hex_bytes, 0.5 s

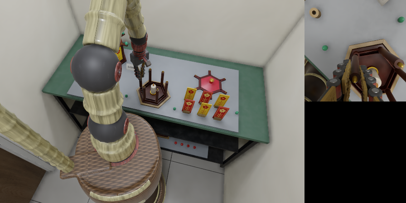R -55 863 729, -1 100 -1, 80 1 60, 16. Base. Camera 1039, 1 84 54, 100 -2 0

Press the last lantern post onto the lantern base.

7F08058057FE8017EAFFF800800800
